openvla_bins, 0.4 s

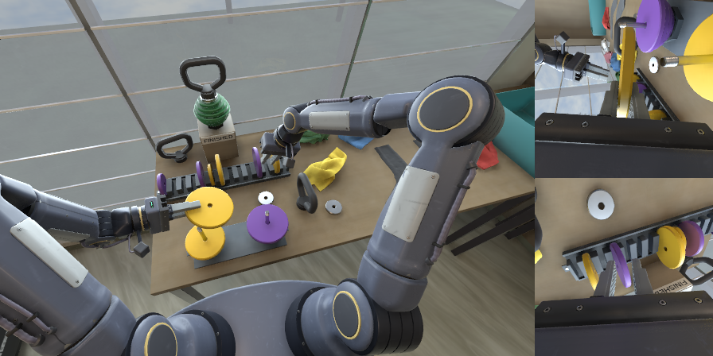R 2 -59 755, -36 41 84, -92 -5 -38, 22. L -201 82 634, 86 -16 48, -29 63 72, 14. Base. Camera 756, 0 -60 -80

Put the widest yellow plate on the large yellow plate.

104 101 165 139 166 90 51 107 165 125 138 162 103 0 128 128 128
